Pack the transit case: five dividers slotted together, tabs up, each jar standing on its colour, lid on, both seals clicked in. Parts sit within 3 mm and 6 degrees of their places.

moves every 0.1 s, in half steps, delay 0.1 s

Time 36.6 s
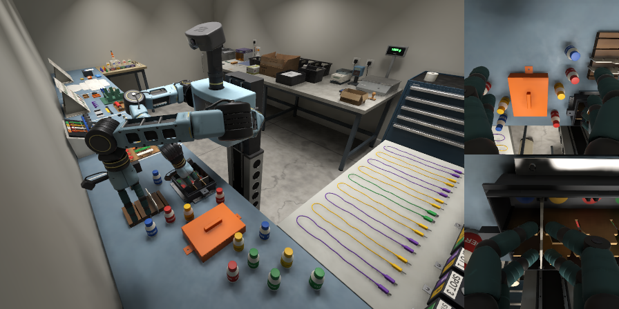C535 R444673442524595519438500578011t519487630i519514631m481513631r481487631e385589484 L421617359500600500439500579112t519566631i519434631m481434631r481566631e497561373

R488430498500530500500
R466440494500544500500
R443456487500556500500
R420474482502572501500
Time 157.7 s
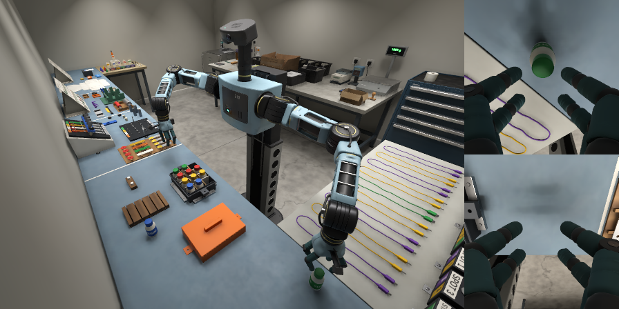C535 R404656508500600500438500579041t519471631i519529631m481528631r481472631e410584583 L561666337500600500401500512042t519529631i519471631m481472631r481528631e589598407

L501498502
L501498502500500500500
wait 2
L498514506t500495500i500505500m500506500r500494500
L496528507500502500500
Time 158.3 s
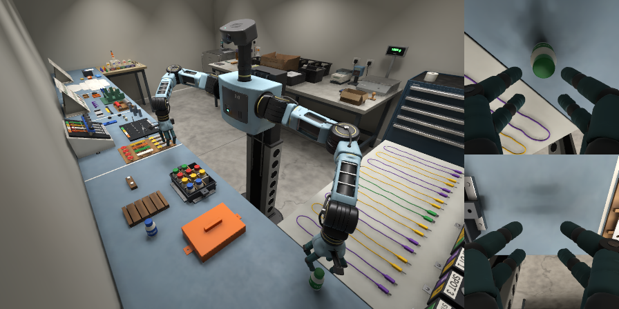C535 R404656508500600500438500579041t519471631i519529631m481528631r481472631e410584583 L562666337500600500401500511042t519529631i519471631m481472631r481528631e589598407

L496534507t500495500i500505500m500506500r500494500
L498530506t500495500i500505500m500506500r500494500
L499518504t500495500i500505500m500506500r500494500
L501510504t500495500i500505500m500506500r500494500
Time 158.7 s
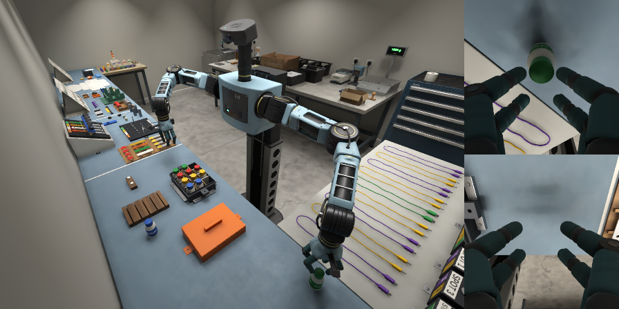C535 R404656508500600500438500579041t519471631i519529631m481528631r481472631e410584583 L561671337500600500401500512029t519522631i519477631m481479631r481521631e588597406

Lt500497500i500505500m500506500r500494500
Lt500501500i500499500m500506500r500494500
Lt500501500i500499500m500506500r500494500
Lm500506500r500494500
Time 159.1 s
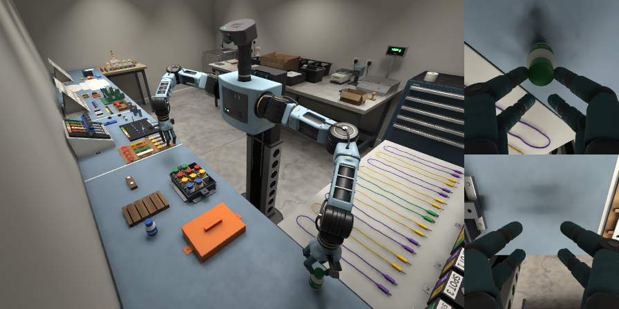C535 R404656509500600500438500579041t519471631i519529631m481528631r481472631e410584583 L561672337500600500401500512026t519520631i519478631m481485631r481515631e588597406

Lm500506500r500494500
Lm500506500r500494500
Lt500498499i500502499m500502499r500498499
Lt500494498i500508498m500506497r500494497
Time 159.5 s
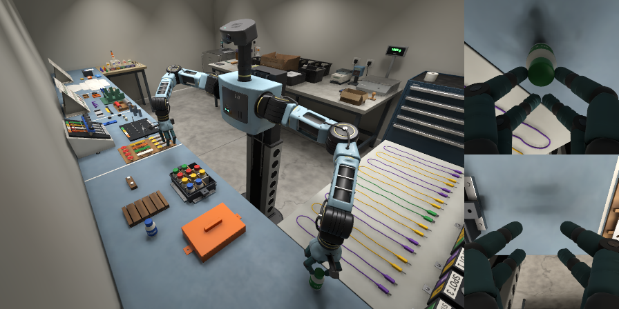C535 R404656508500600500438500579041t519471631i519529631m481528631r481472631e410584583 L561672337500600500401500512027t519521631i519477631m481493632r481507632e588597406

Lt500490497i500514496m500511494r500489494
Lt500489496i500517494m500514492r500485492
Lr500486493
Li500517494m500513493
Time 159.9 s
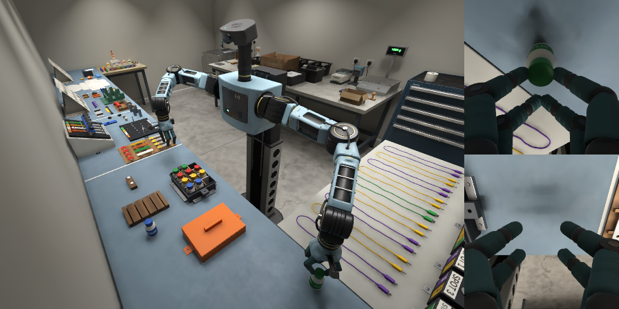C535 R404656508500600500438500579041t519471631i519529631m481528631r481472631e410584583 L561672337500600500401500512023t519518630i519479631m481495630r481506630e588597406

Lt500490497
hold
L499496504
L498496506
hold
L499498504
hold
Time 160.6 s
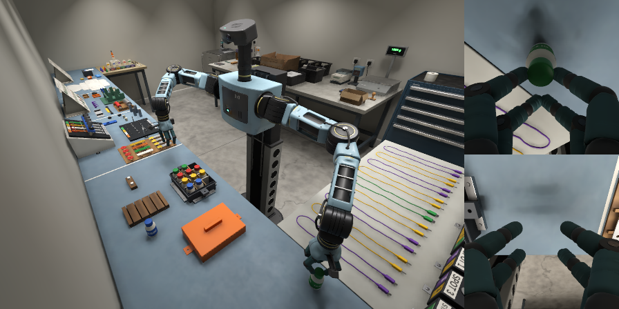C535 R404656508500600500438500579041t519471631i519529631m481528631r481472631e410584583 L561672338500600500401500512023t519518630i519479631m481495630r481506630e588598407

hold
hold
L501480502
L501460502
L499426504
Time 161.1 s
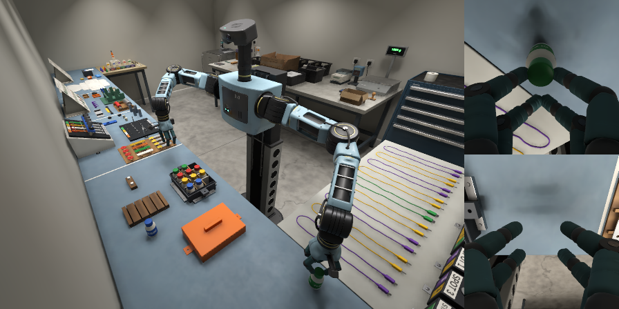C535 R404656508500600500438500579041t519471631i519529631m481528631r481472631e410584583 L561671338500600500401500512023t519518630i519479631m481495630r481506630e588597407

L496398507
L483384520e514506515
L469388539e516512517
L444414566
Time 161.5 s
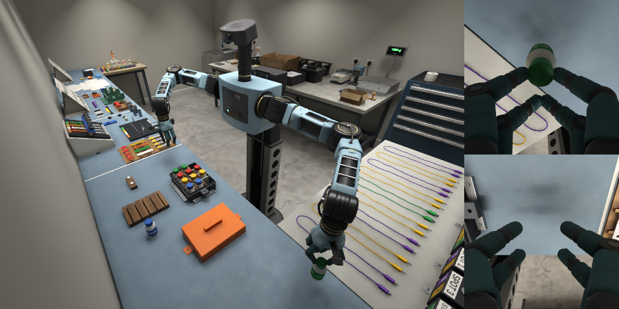C535 R404656508500600500438500579041t519471631i519529631m481528631r481472631e410585583 L558654340499600500401499512023t519518630i519479631m481495630r481506630e591598409

L424442592
L407470612
L397486623e514508517
L392496628e506508508
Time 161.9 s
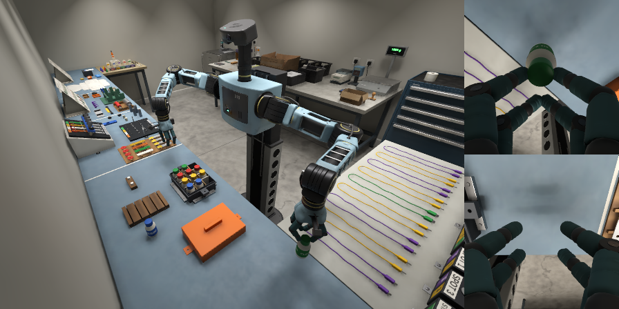C535 R404656508500600500438500579041t519471631i519529631m481528631r481472631e410585583 L545646355500600499401500512023t519518630i519479631m481495630r481506630e595600413

L390498632e495504496
L390500632e491498489
L390500632e482488478
L390500632e471482466
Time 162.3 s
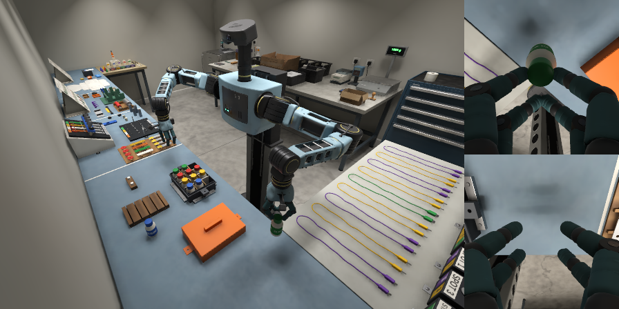C535 R403656508500600500438500579041t519471631i519529631m481528631r481472631e410585583 L527646375500600499401501512023t519518630i519479631m481495630r481506630e594600412

L390500632e456474453
L393500630502500501500e440466442
L394500633
L394500633
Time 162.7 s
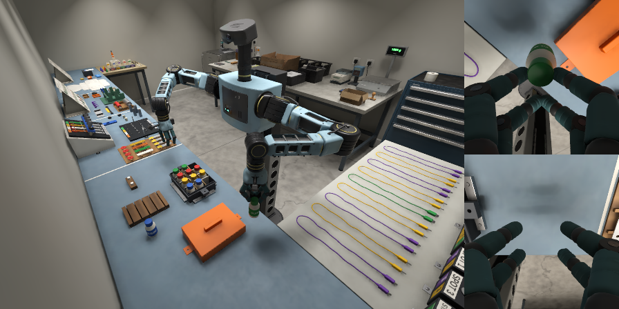C535 R403656509500600500438500579041t519471631i519529631m481528631r481472631e410585583 L510646395501600499401501512023t519518630i519479631m481495630r481506630e585595404

L394500633
L396500633
L396500635e343438445
L397500636e328436462
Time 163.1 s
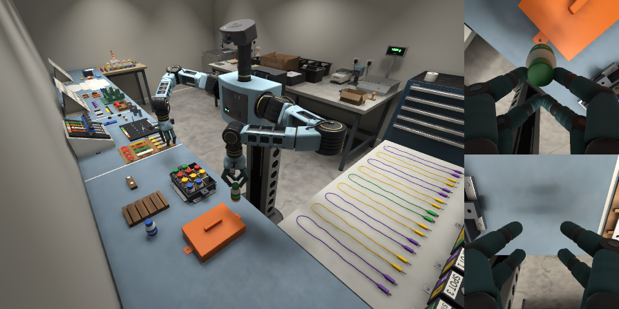C535 R403656508500600500438500579041t519471631i519529631m481528631r481472631e410585583 L492646415501600499401501512023t519518630i519479631m481495630r481506630e565586393

L397500636e318442480
L400500635e313450501
L399500636e314464520
L399500636e318470540
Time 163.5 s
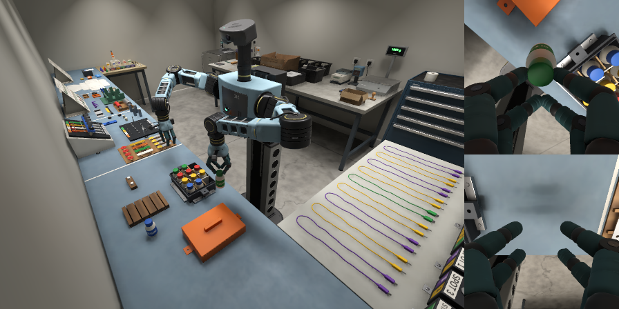C535 R403656509500600500438500579041t519471631i519529631m481528631r481472631e410585583 L476646436501600499401501512023t519518630i519479631m481495630r481506630e535577391

L399500636
L399500636501498502500
L399500636
L401500637
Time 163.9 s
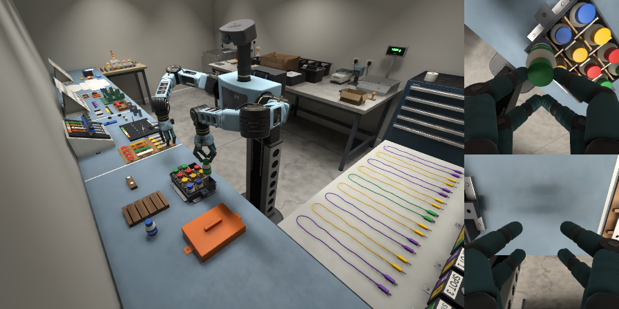C535 R403656509500600500438500579041t519471631i519529631m481528631r481472631e410585583 L461646455501600499401501512023t519518630i519479631m481495630r481506630e514574398

L402502633
L412504622
L426508605
L450516573
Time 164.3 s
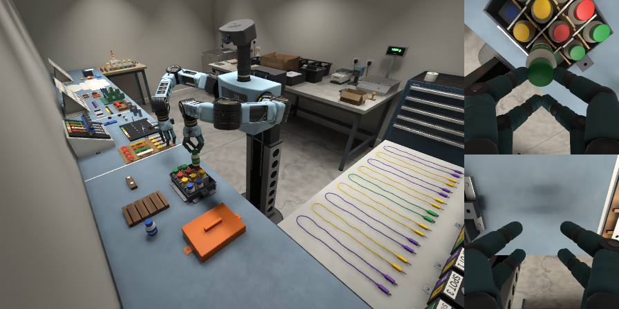C535 R403656509500600500438500579041t519471631i519529631m481528631r481472631e410585583 L445647475501600499401501511023t519518630i519479631m481495630r481506630e492576414

L472522544
L490520520
hold
hold
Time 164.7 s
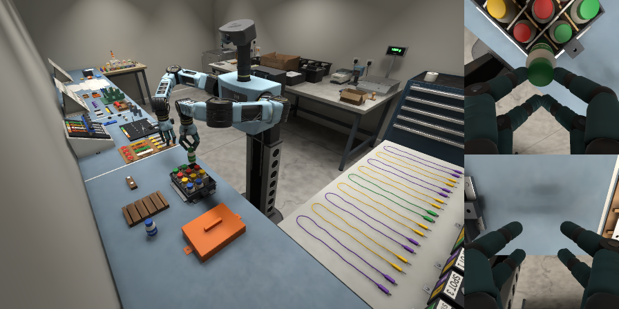C535 R403656509500600500438500579041t519471631i519529631m481528631r481472631e410585583 L440650483500600500401500511023t519518630i519479631m481495630r481506630e485579423

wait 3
L502498499
L505500497
L506500495
hold
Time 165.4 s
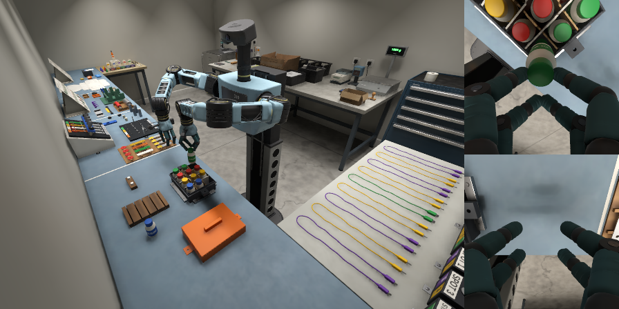C535 R403656509500600500438500579041t519471631i519529631m481528631r481472631e410585583 L440650483500600500401500511023t519518630i519479631m481495630r481506630e485579423

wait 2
L502498501
hold
L502502501
L501512502
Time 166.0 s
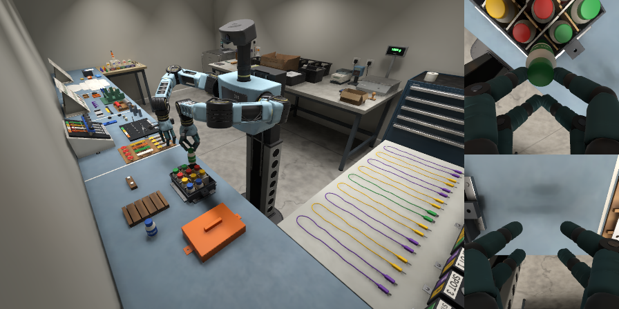C535 R403656509500600500438500579041t519471631i519529631m481528631r481472631e410585583 L440650482500600500401500511023t519518630i519479631m481495630r481506630e485579423

L501526502
L501542502
L502554501
L504560501
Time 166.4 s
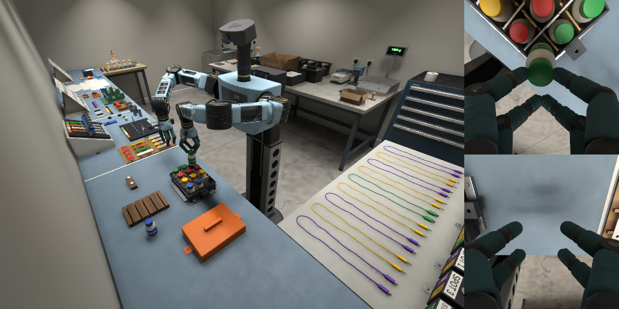C535 R403656509500600500438500579041t519471631i519529631m481528631r481472631e410585583 L440655483500600500401500511023t519518630i519479631m481495630r481506630e485580423

L504562501e491524510
L504562499
L502558499
L502548499t500491497i500518493
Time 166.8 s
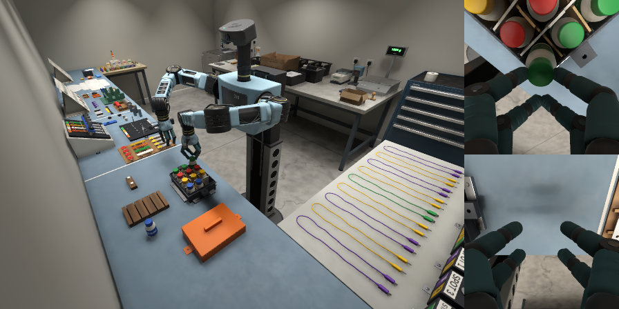C535 R403656509500600500438500579041t519471631i519529631m481528631r481472631e410585583 L440665483500600500401500511023t519518630i519479631m481495630r481506630e483584425

L502534501
L502520499
L504510499
L504504499
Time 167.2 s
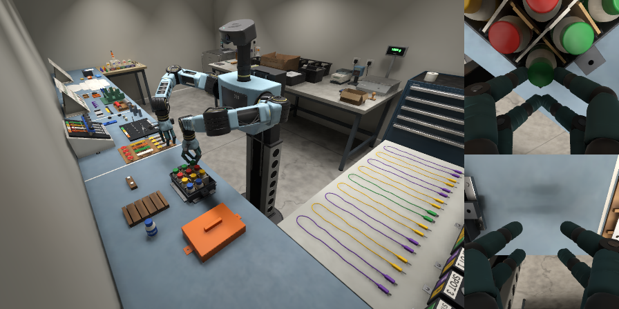C535 R403656509500600500438500579041t519471631i519529631m481528631r481472631e410585583 L440671483500600500401500511023t519519630i519480631m481495630r481506630e482588426

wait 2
Lt500493498i500513495m500510495r500490495
L502498501t500498500i500505499m500503499r500496499
Lt500501500i500499500m500499500r500501500
L502496501t500503500i500497500m500497500r500503500
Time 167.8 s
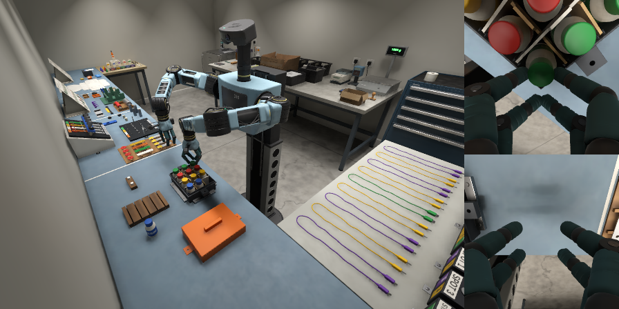C535 R403656509500600500438500579041t519471631i519529631m481528631r481472631e410585583 L440671483500600500401500511024t519520631i519479631m481494630r481506630e482588425

L502492499t500505500i500495500m500495500r500505500
L502482499t500512500i500488500m500481500r500519500
L502464499t500507500i500492500m500482501r500519501
L504446501t500502500i500498500m500486500
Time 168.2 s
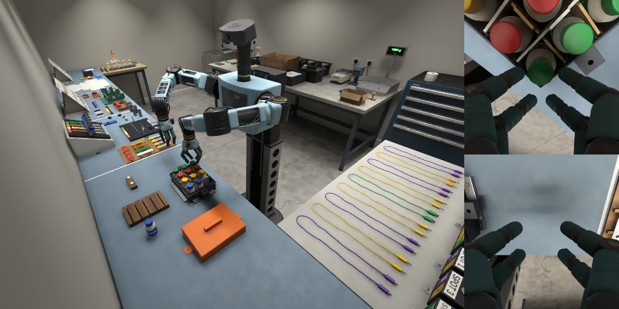C535 R403656509500600500438500579041t519471631i519529631m481528631r481472631e410585583 L440670483500600500401500511041t519528631i519471631m481483631r481517631e482588425

L504436501i500502500m500493500r500507500
L502438501
L502456499
hold
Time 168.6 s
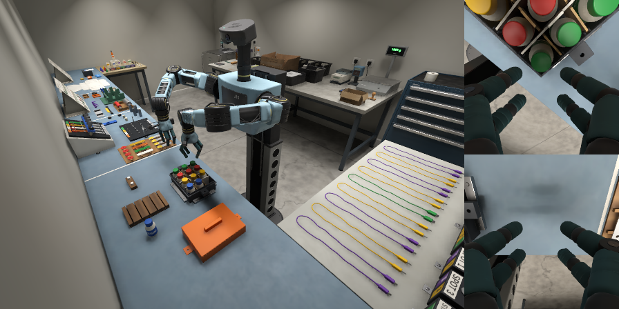C535 R403656509500600500438500579041t519471631i519529631m481528631r481472631e410585583 L440660483500600500401500511041t519528631i519471631m481473631r481527631e483583424

hold
hold
hold
B504502500
B514509500
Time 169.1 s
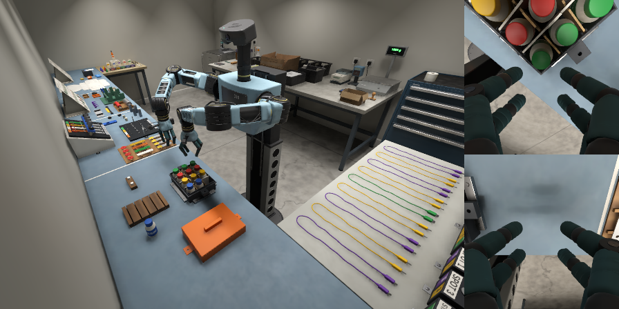C535 R403656509500600500438500579041t519471631i519529631m481528631r481472631e410585583 L440658483500600500401500511041t519528631i519471631m481473631r481528631e484582423

B527518500
R500500492502500501500 B534523500
B533522500
B522515501
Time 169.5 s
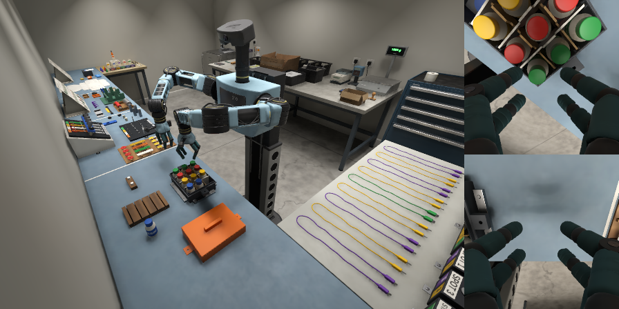C535 R399656496500600500438500579041t519471631i519529631m481528631r481472631e405584569 L436659470500600500401500511041t519528631i519471631m481473631r481528631e479582410

hold
hold
hold
hold
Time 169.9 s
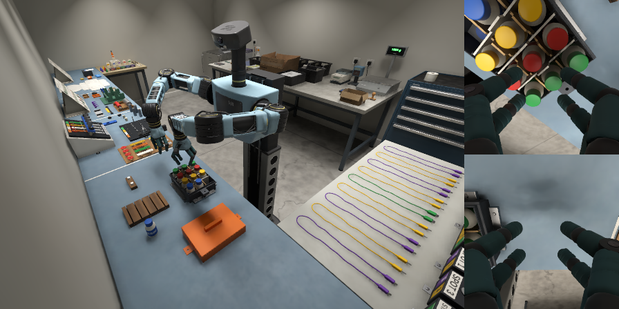C535 R398656493500600500438500579041t519471631i519529631m481528631r481472631e405585567 L435658467500600500401500511041t519528631i519471631m481473631r481528631e478582408

R497502489
hold
hold
hold
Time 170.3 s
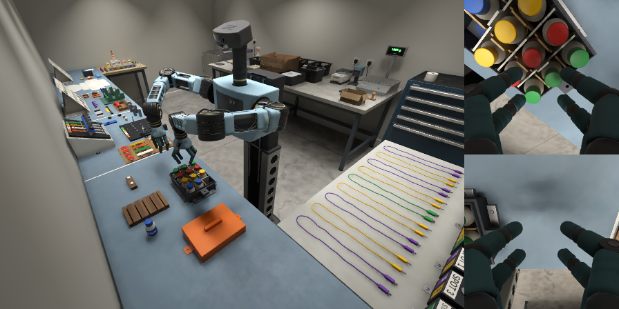C535 R398656492500600500438500578041t519471631i519529631m481528631r481472631e404584566 L434659466500600500401500511041t519528631i519471631m481473631r481528631e479582407

hold
hold
hold
hold
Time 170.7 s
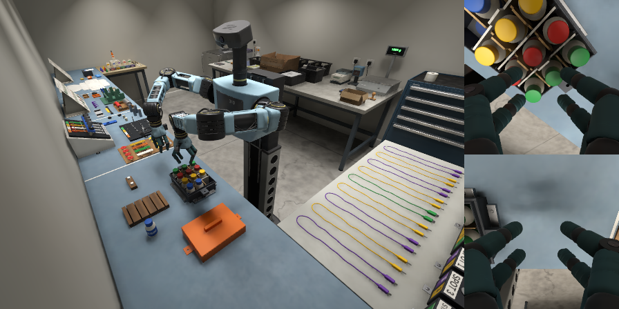C535 R398656493500600500438500579041t519471631i519529631m481528631r481472631e404584567 L434658466500600500401500511041t519528631i519471631m481473631r481528631e479582407

hold
L498500479500504500500t500501500m500498500r500501500
L493500454500510500500
L484500418500526500500
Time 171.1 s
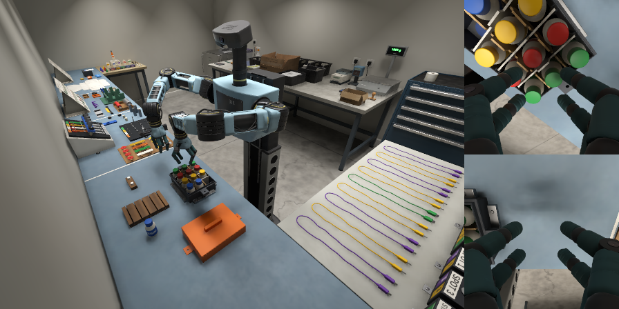C535 R398656492500600500438500579041t519471631i519529631m481528631r481472631e405584567 L434659465500600500401500512041t519528631i519471631m481472631r481528631e479582406

L477502390500542500500r500501500
L472502372500560500500
L470504365500572500500
L470502365500582500500
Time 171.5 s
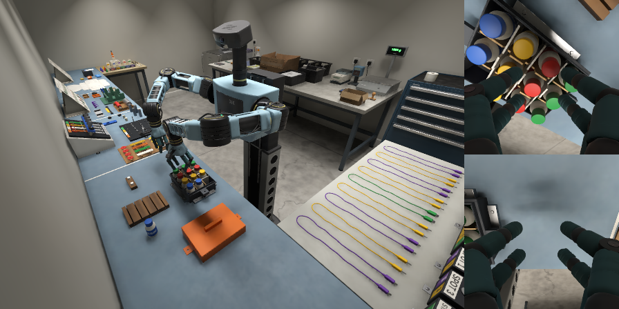C535 R398656492500600500438500579041t519471631i519529631m481528631r481472631e404584567 L430659448500600500406500535041t519529631i519471631m481471631r481529631e486584397

L472502368500586500500
L473502370500590500500
L472502372499590502500
L473502370499590502500
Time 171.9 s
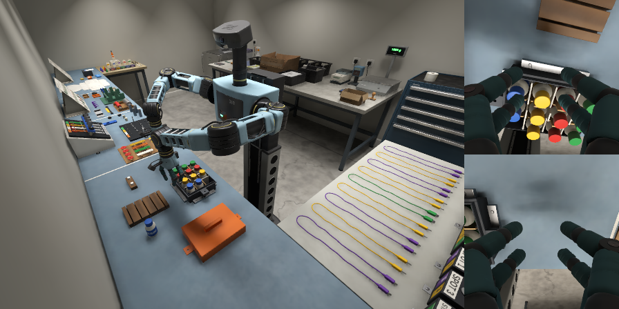C535 R398656492500600500438500579041t519471631i519529631m481528631r481472631e405585567 L425660427500600501433500574041t519529631i519471631m481471631r481529631e491586391

L471502370499590502500
L472504368500588500500
L470504365500584500500
L472510368499574502500
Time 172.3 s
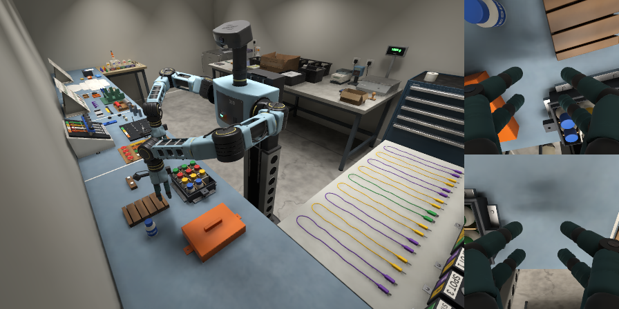C535 R398656492500600500438500579041t519471631i519529631m481528631r481472631e405585567 L421660408500600501470499595041t519529631i519471631m481471631r481529631e493589389

L473516377499562502500
L479526404498542501500
L487532433498526501500
L494526467
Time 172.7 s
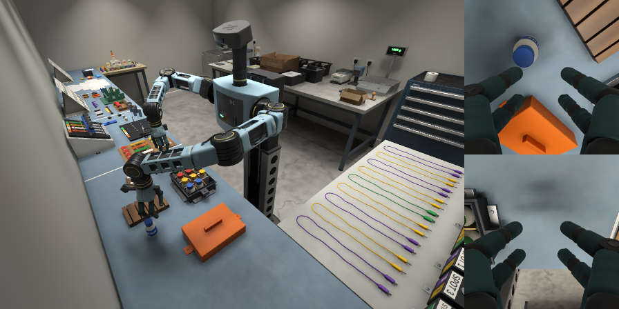C535 R398656492500600500438500579041t519471631i519529631m481528631r481472631e405585567 L416663386501600501508499600041t519529631i519471631m481471631r481529631e490594391

hold
hold
hold
hold
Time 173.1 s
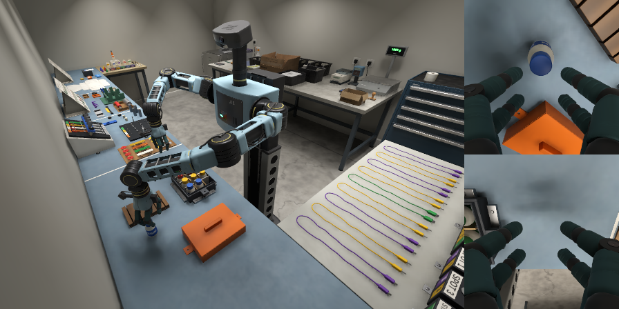C535 R398656492500600500438500579041t519471631i519529631m481528631r481472631e405585567 L415666384500600501512499599041t519529631i519471631m481471631r481529631e490595392

L502516499t500495500i500505500m500504500r500495500
L501530498498500501500
L502536499t500495500i500505500m500504500r500495500
L502528501t500495500i500505500m500504500r500495500
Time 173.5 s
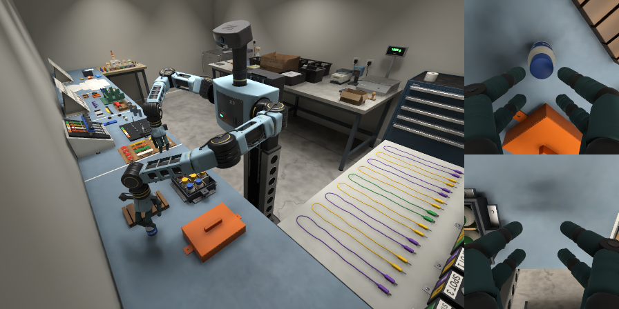C535 R398656492500600500438500579041t519471631i519529631m481528631r481472631e405585567 L415670383500600500512500599032t519524631i519476631m481474631r481525631e489597393

L504518501t500495500i500505500m500504500r500495500
L504510501t500495500i500505500m500504500r500495500
Lt500501500i500500501m500504500r500495500
Lt500501500m500504500r500495500
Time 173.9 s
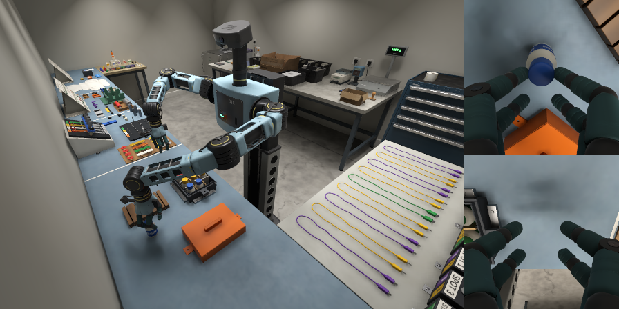C535 R398656492500600500438500579041t519471631i519529631m481528631r481472631e405585567 L415672383500600499512501599026t519520631i519479631m481478631r481520631e489598393

Lm500504501r500495500
L502500501i500500499m500504500r500495500
Lm500505500r500495500
Lm500505500r500495500
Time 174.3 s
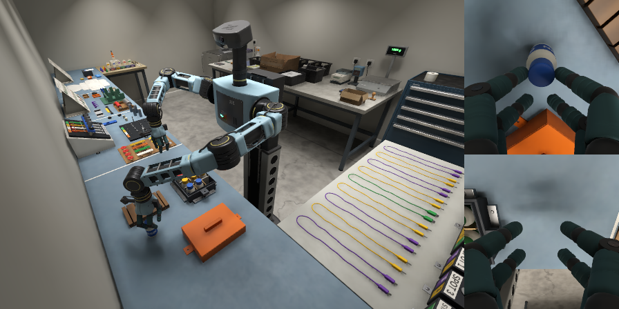C535 R398656492500600500438500579041t519471631i519529631m481528631r481472631e405585567 L415672383500600499512501599028t519521631i519478631m481483631r481513631e489599393

Lm500505500r500495500
Lm500505500r500495500
Lm500505500r500495500
Lm500505500r500495500
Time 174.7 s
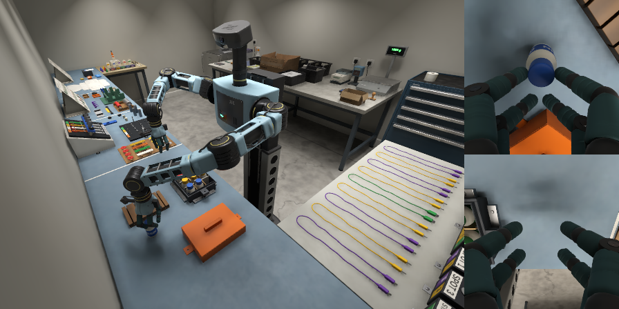C535 R398656492500600500438500579041t519471631i519529631m481528631r481472631e405585567 L414672383500600499512501599028t519521631i519478631m481489631r481507631e489599393

Lm500505500
Lm500505500
Lt500496499i500505499m500504498r500495498
Lt500492498i500511497m500510495r500489495
Lt500488496i500517494m500516491r500483491
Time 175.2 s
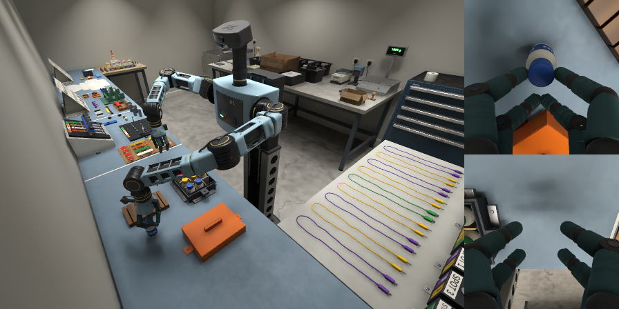C535 R398656492500600500438500579041t519471631i519529631m481528631r481472631e405585567 L414672383500600499512501599026t519520631i519479631m481492631r481505631e489599393

Li500517494
Lr500484491
hold
L504488501
L504468501
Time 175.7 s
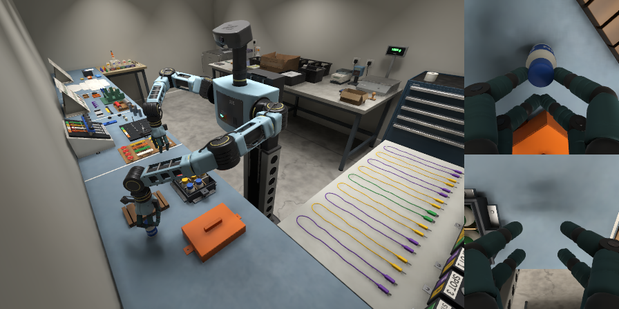C535 R398656492500600500438500579041t519471631i519529631m481528631r481472631e405585567 L415672383500600499512501599023t519519630i519479631m481493631r481504631e489599393

L504438501
L506404502
L515386513
L529386530
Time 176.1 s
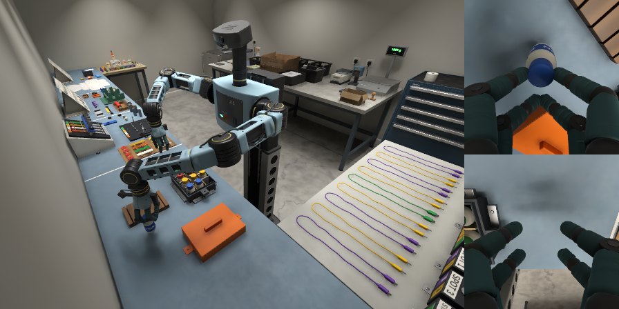C535 R398656492500600500438500579041t519471631i519529631m481528631r481472631e405585567 L415660384500600499512501599023t519519630i519479631m481493631r481504631e491592391

L549406557e546440466
L573436583e558446461
L591464605
L603484620
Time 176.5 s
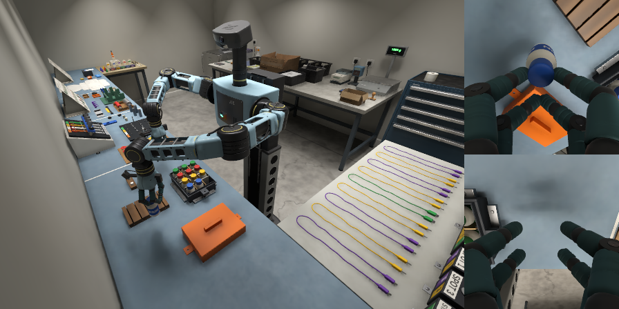C535 R398656492500600500438500579041t519471631i519529631m481528631r481472631e405585567 L424647395499600498512502599023t519519630i519479631m481493631r481504631e500583385

L607494627
L611498630
L611500630503500497500
L611500630
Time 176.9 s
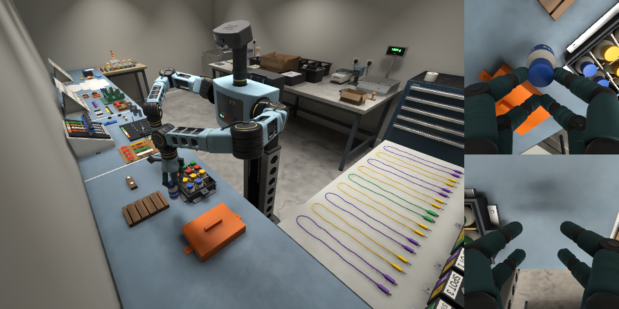C535 R398656492500600500438500579041t519471631i519529631m481528631r481472631e405585567 L440647415499600498512502599023t519519630i519479631m481493631r481504631e508580381

L610500632e506486500
L610500632e494482506
L604502624e484482510
L594504610
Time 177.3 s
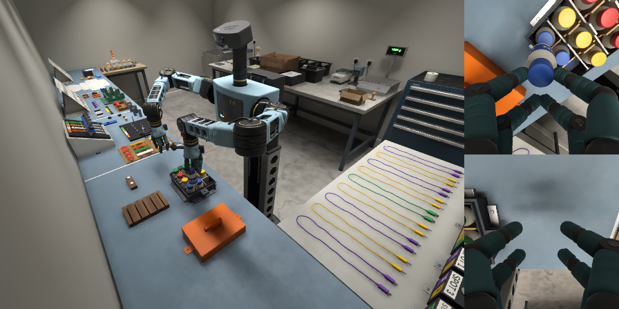C535 R398656492500600500438500579041t519471631i519529631m481528631r481472631e405585567 L455647434499600499512501599023t519519630i519479631m481493631r481504631e509578381

L574512586
L551520560
L529524534
hold
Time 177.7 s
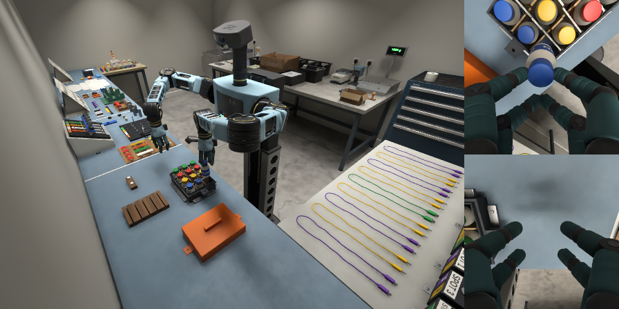C535 R398656492500600500438500579041t519471631i519529631m481528631r481472631e404585567 L466649448500600499512501599023t519519630i519479631m481493631r481504631e504577384

hold
L506502502502500501500
hold
hold
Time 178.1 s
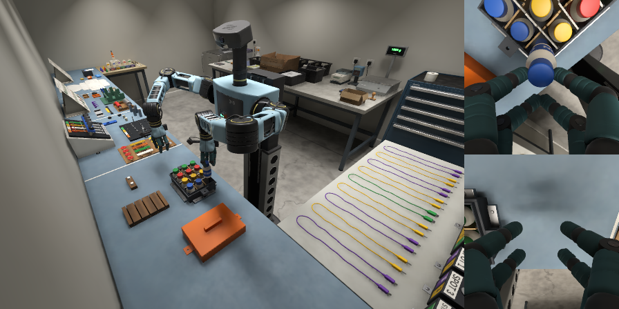C535 R398656492500600500438500579041t519471631i519529631m481528631r481472631e405585567 L467650448500600500512500599023t519519630i519479631m481493631r481504631e503577384

L501508498
L499518498
L499534498
L501548498
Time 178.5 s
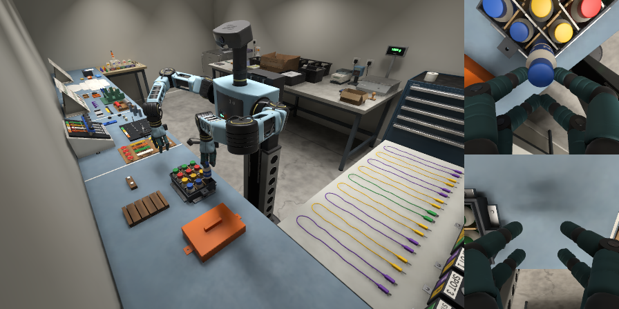C535 R398656492500600500438500579041t519471631i519529631m481528631r481472631e405585567 L467652448500600500512500599023t519519630i519479631m481493631r481504631e503578383

L502558499
L502562501
L502562501
L502560501
